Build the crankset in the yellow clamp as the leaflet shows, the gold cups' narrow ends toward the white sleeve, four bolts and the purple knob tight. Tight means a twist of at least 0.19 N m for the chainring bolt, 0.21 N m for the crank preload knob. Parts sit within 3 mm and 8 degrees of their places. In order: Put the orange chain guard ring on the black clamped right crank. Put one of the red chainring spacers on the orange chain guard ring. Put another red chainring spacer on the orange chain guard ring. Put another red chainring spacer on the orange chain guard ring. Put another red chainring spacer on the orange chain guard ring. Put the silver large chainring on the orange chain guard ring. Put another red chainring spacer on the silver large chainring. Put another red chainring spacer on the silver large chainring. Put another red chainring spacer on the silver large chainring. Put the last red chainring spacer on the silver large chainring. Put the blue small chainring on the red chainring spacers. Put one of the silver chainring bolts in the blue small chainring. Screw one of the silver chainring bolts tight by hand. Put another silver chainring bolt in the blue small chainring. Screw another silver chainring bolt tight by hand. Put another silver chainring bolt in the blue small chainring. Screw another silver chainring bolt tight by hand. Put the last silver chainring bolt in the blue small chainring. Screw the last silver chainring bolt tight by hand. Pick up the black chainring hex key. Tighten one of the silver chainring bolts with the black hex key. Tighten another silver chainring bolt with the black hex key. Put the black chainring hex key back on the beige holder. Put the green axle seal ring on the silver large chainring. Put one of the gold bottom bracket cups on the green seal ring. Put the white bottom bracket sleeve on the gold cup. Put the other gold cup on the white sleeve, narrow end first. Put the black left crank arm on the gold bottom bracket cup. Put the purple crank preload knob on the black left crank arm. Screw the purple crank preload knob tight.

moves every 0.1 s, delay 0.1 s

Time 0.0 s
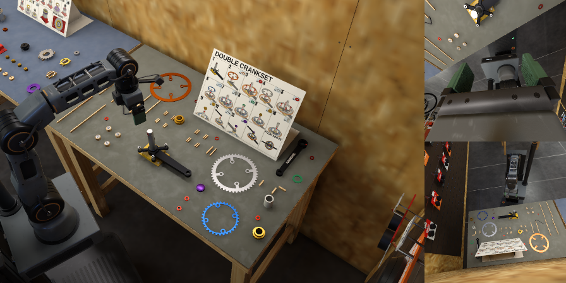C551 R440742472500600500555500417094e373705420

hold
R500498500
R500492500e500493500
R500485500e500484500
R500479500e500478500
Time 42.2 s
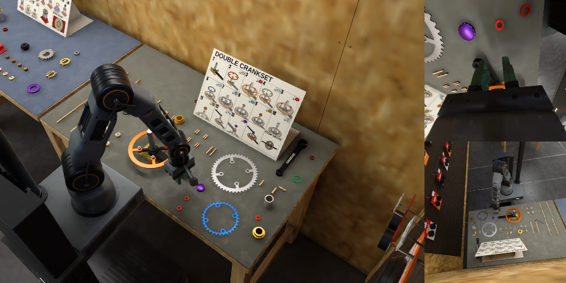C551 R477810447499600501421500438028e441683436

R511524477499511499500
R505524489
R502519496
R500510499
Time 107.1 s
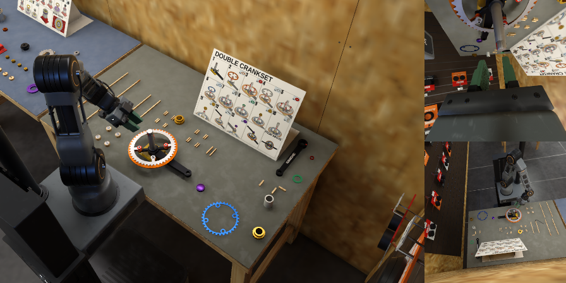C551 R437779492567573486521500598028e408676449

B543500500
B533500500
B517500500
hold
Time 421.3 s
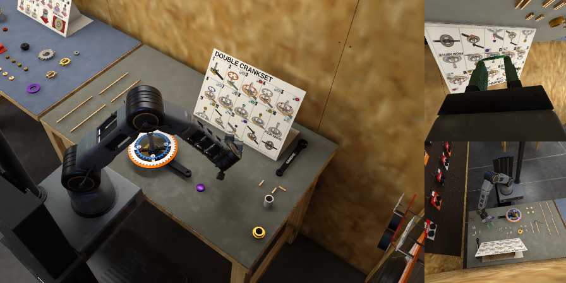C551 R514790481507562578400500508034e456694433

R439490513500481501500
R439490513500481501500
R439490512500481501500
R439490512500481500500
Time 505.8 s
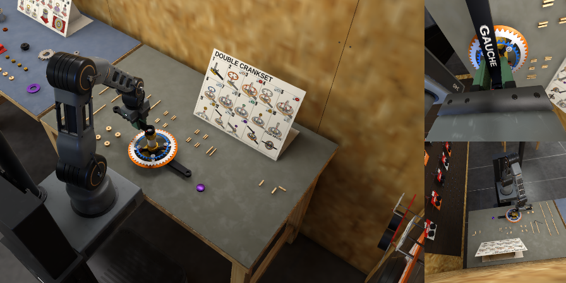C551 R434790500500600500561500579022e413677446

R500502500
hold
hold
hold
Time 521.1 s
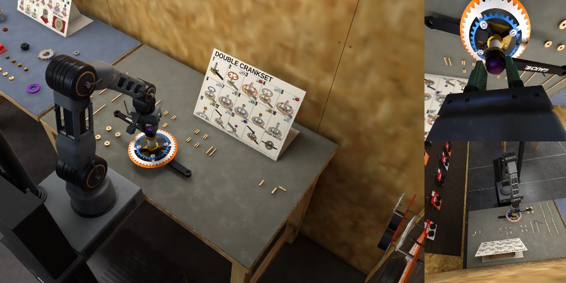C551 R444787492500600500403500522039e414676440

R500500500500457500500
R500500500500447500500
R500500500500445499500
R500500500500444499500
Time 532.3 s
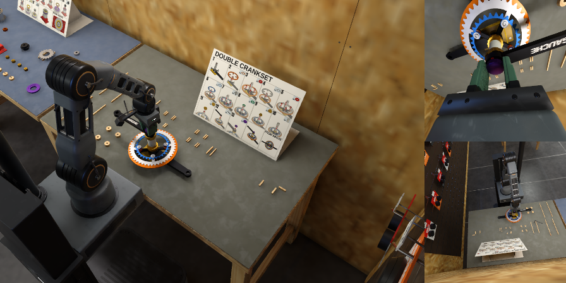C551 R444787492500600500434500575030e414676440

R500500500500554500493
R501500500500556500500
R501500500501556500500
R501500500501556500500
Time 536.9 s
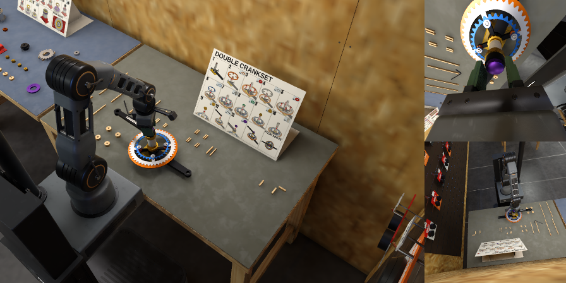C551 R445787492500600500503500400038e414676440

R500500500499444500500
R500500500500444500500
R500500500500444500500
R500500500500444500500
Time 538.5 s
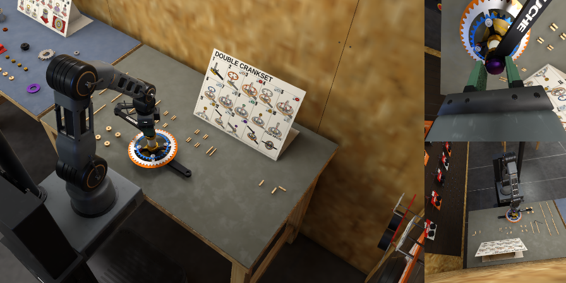C551 R444787492500600500476500597038e414676441

R500500500500448500500
R500500500500467500500
R501500500500487500500
hold
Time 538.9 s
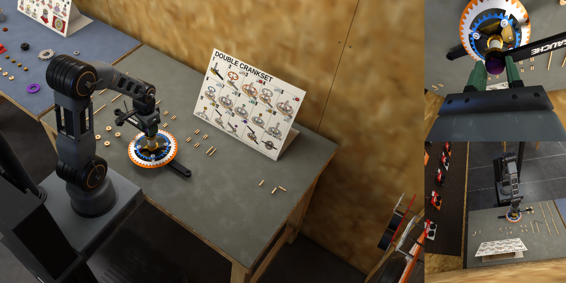C551 R444787492500600500432500574038e414676440

hold
R500500500500501500486
hold
hold
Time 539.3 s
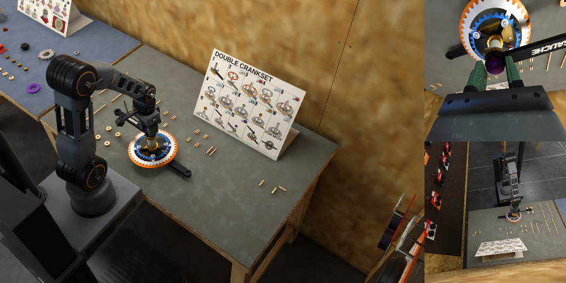C551 R445787492500600500432500573038e414676441

R500500500500504500500
R500500500500523500500
R500500500500543500500
R500500500500553500492
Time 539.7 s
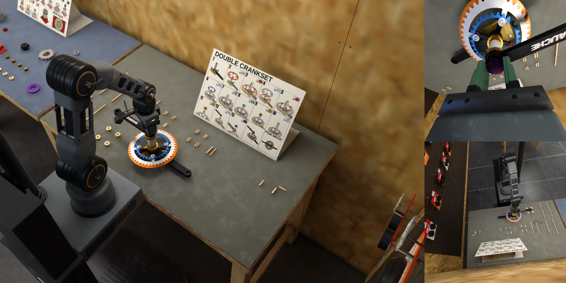C551 R445787492500600500458500591030e414676441

R500500500500555500500
R500500500500556500500
R500500500501556500500
R500500500501556500500
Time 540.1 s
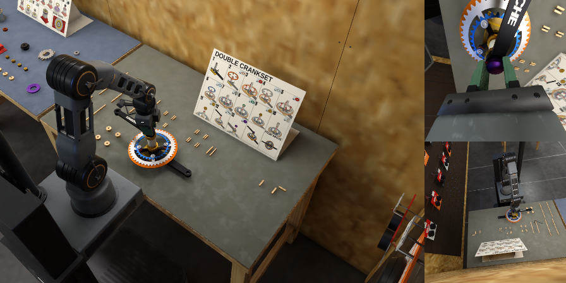C551 R445788492500600500528500596030e414676441

R500500500501556500500
R500500500501556500500
R500500500501555500500
R500500500501556500500
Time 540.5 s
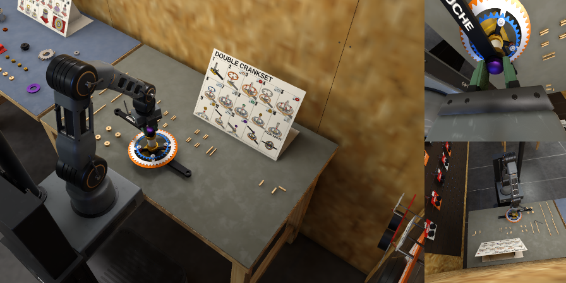C551 R445788492500600500589500546030e415676441

R500500500500556500500
R500500501500556500500
R500500501500556500500
R500500501501556500500
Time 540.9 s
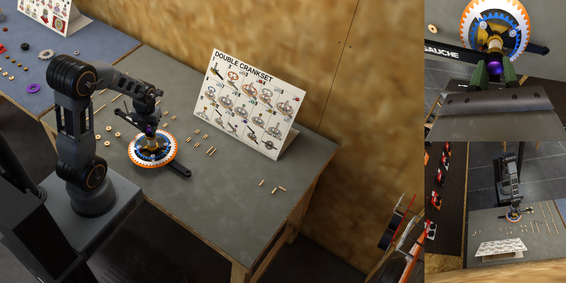C551 R444788492500600500591500458030e415676441

R500500500501556500500
R501500500501556500500
R501500500501556500500
R501500500501556500500
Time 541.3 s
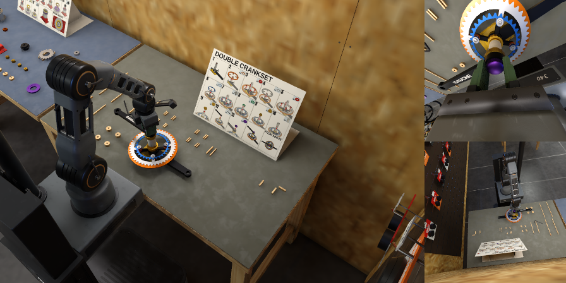C551 R444788492500600500532500405030e414676441

R501500500501556500500
R501500500501556500500
R501500500501556500500
R501500500501556500500
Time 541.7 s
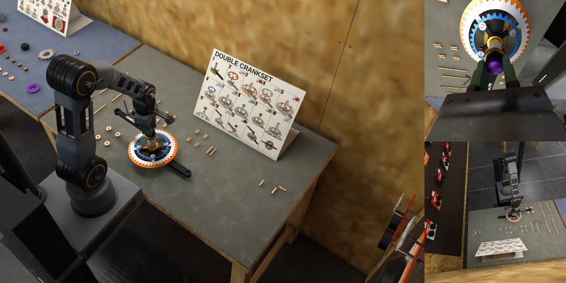C551 R444788492500600499453500412030e415676441

R501500500501556500500
R501500500501555500500
R501500500501556500500
R500500499500556499500
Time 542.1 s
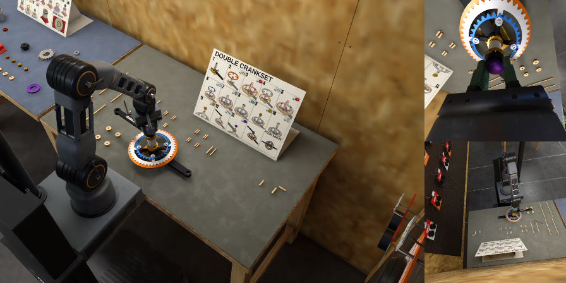C551 R444788492500600500407500463030e415676441

R500500499500552500500
R500500499500533500500
R500500499500513500500
hold
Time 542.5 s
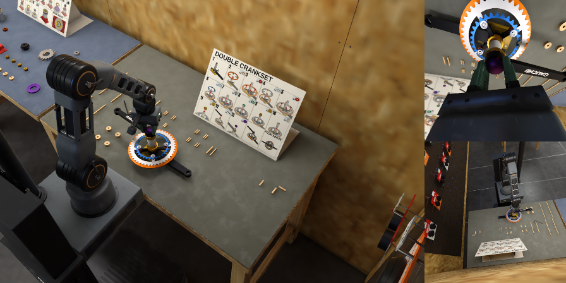C551 R444788492500600500403500523030e415676441

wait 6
R500499499500500500510
R500499499500499500508
hold
R500499499500496500500
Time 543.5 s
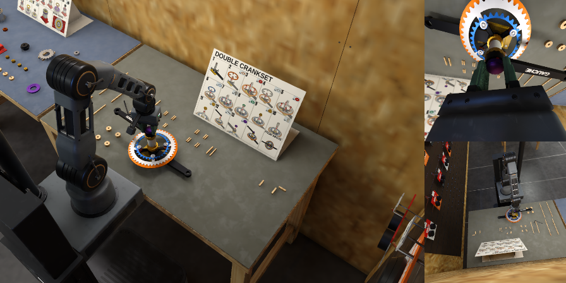C551 R444788492500600500403500523030e414676441

R500499499500477500500
R500500500500457500500
R500500501499447500500
R500500501499445500500
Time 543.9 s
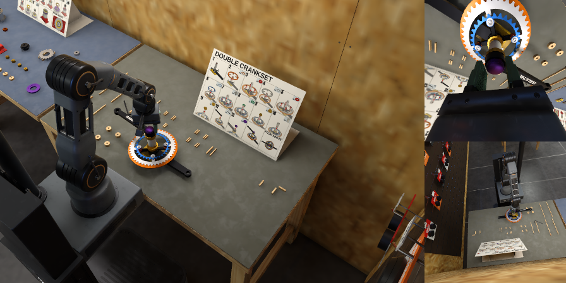C551 R444788492500600500402500482038e414676440

R500500500500444500500
R500500500500444500500
R500500500500444500500
R500500500500444500500
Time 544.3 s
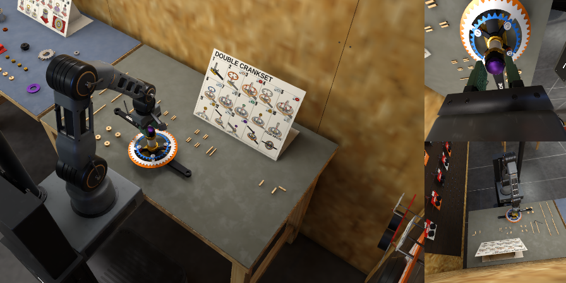C551 R444787492500600500454500411038e414676441

R500500500500444500500
R500500500500444500500
R500500500500444500500
R501500500500445500500
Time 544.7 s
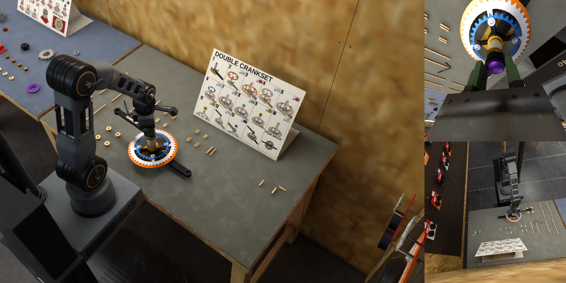C551 R444788492500600500534500406038e415676441

R501500500500445499500
R500500500500444499500
R499500500499444500500
R500500500499444500500
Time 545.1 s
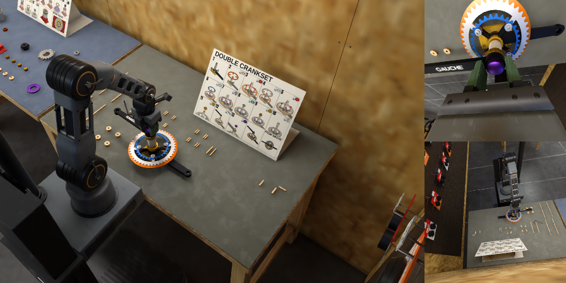C551 R444788492500600501587500450038e414676441

R500500500500444500500
R500500500500444500500
R500500500500444499500
R500500500500445499500
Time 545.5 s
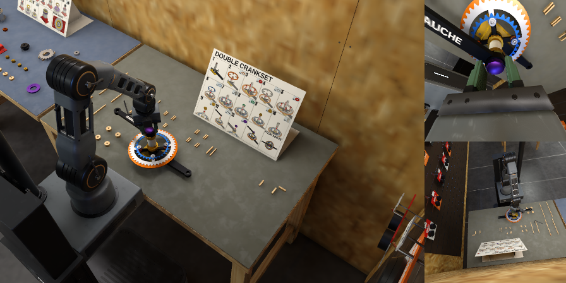C551 R444788492500600500596500529038e415676441

R500500499499445500500
R500500500499444500500
R501500500500444500500
R500500500500444500500
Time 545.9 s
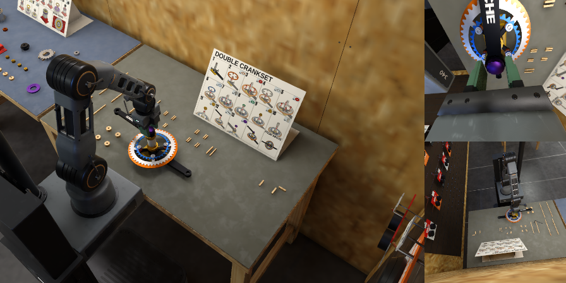C551 R444788492500600500545500589038e415676441

R500499500500444500500
R500500500500444500500
R500500500500445500500
R500500500500448500500
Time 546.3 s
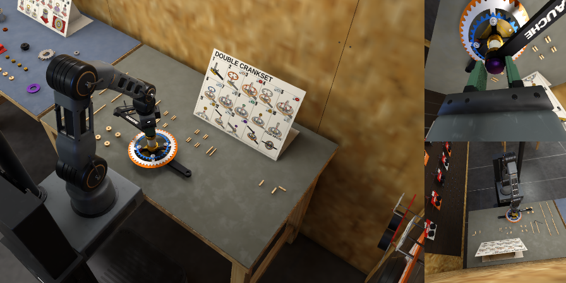C551 R444788492500600500466500594038e415676441

R500500500500467500500
R500500500500487500500
hold
hold
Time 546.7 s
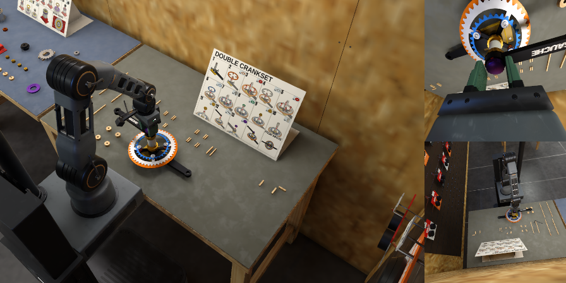C551 R444788492500600500432500573038e415676441

R500500500500501500486
hold
hold
R500500500500504500500
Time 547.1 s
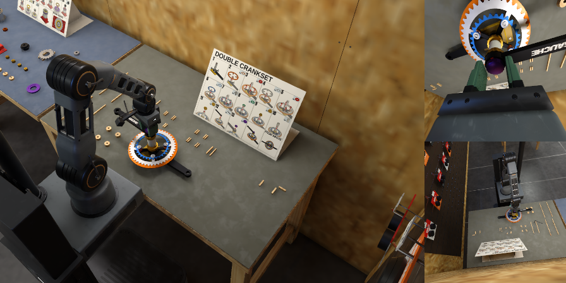C551 R444788492500600500432500573038e415676441

R500500500500524500500
R500500500500546500500
R500500500500557500500
R500500500500559500492
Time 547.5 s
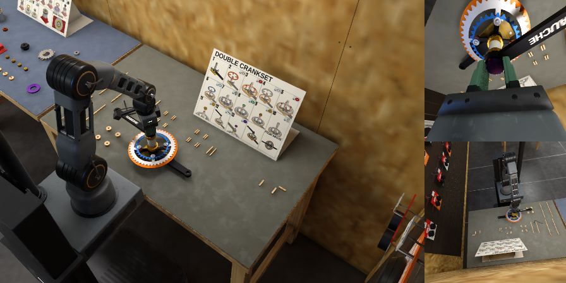C551 R444788492500600500470500595030e415676441

R500500500500559500500
R500500500500559500500
R500500500500560500500
R500500500501558500500
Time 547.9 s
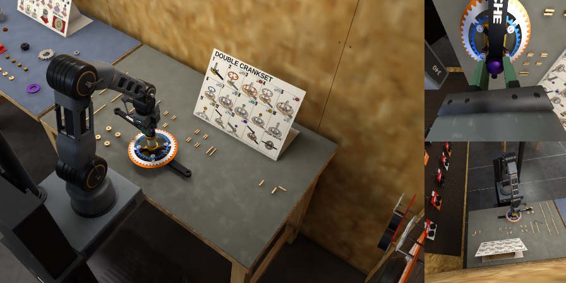C551 R444788492500600500553500585030e415676441

R500500500501547500500
R500500500500536500500
R500500500500530500500
R500500500500529500500
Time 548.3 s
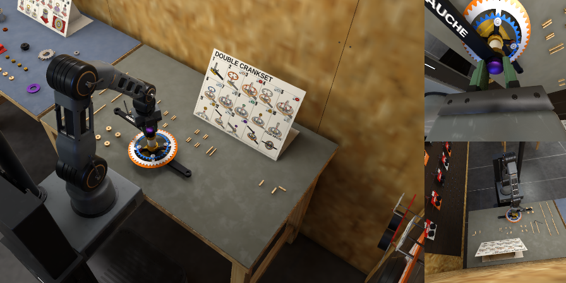C551 R444788492500600500593500536030e415676441

R500500500500529500500
R500500500500528500500
R500500500500528500500
R500500500500529500500
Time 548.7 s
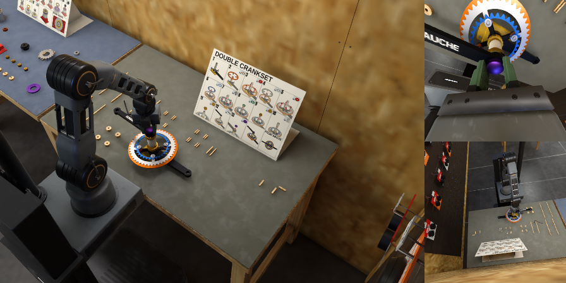C551 R444788492500600500600500496030e415676441

R500500500500529500500
R500500500501528500500
R500500500501521500500
R500500500500514500500
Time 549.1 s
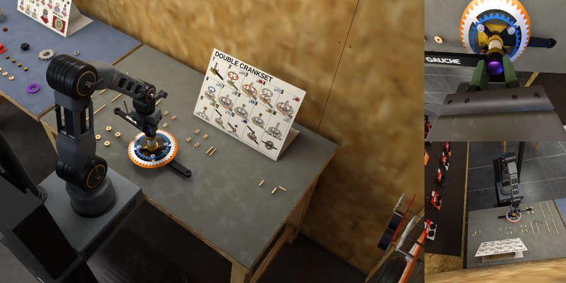C551 R444788492500600500591500458030e415676441

R500500500500511500500
R500500500500499500500
hold
hold
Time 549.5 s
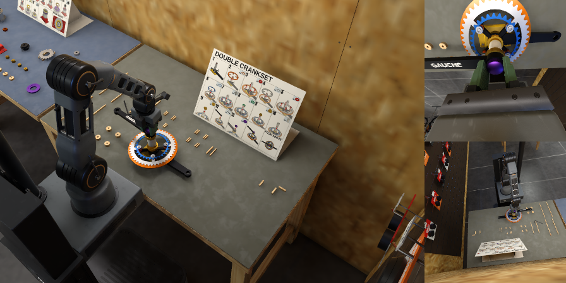C551 R444788492500600500588500453030e415676441

hold
hold
R500500501500502500500
R500500501500504500500
R500500501500506500500
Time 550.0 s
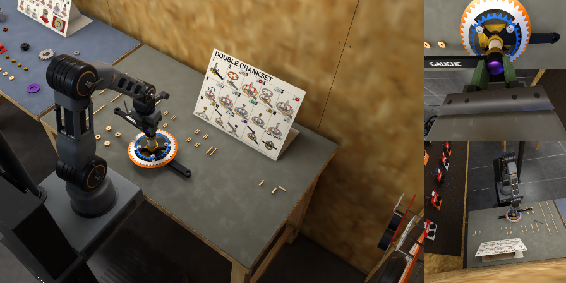C551 R444788492500600500588500453030e415676441

R500500501500506500500
hold
hold
R500500501500502500500
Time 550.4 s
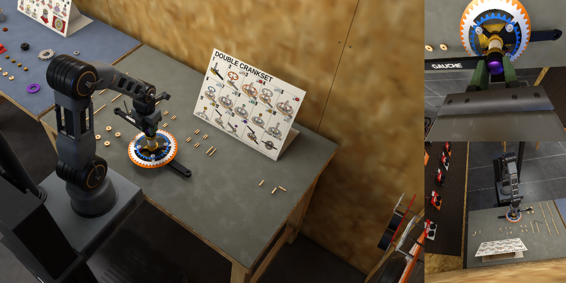C551 R444788492500600500586500448030e415676441

hold
hold
R500500500500500500500
hold
hold
hold
R500500500500500500514
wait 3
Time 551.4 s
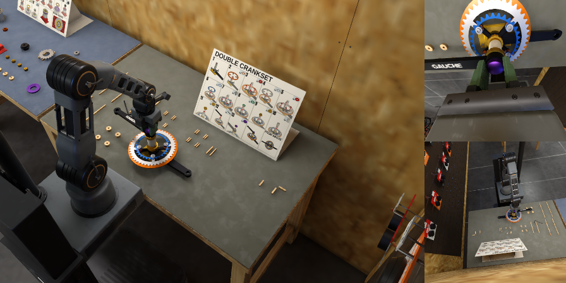C551 R444788492500600500586500449035e415676441

hold
hold
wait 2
R500490500500501500500
R498479499500502500500
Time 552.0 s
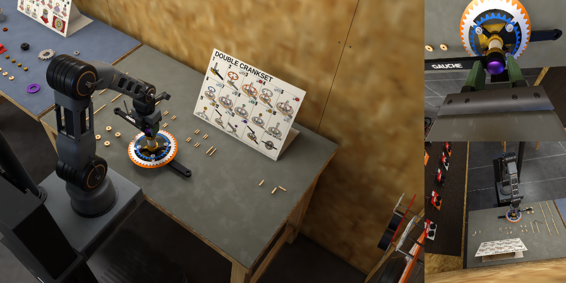C551 R444787492500600500586500448044e414676440

R492467490
R484461480
R479463474
R479470473
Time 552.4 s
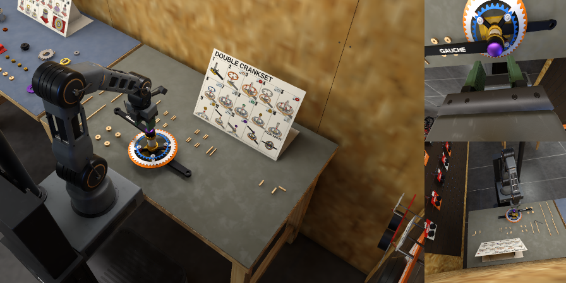C551 R441775488500600500585500447044e407674429

R484480478
R489488485
R494495493
R498498498
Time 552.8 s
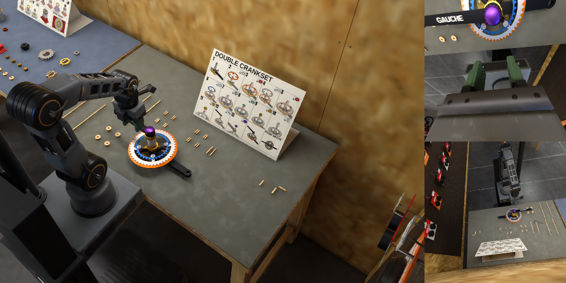C551 R434766479500600500585500447044e399674413

hold
hold
hold
hold
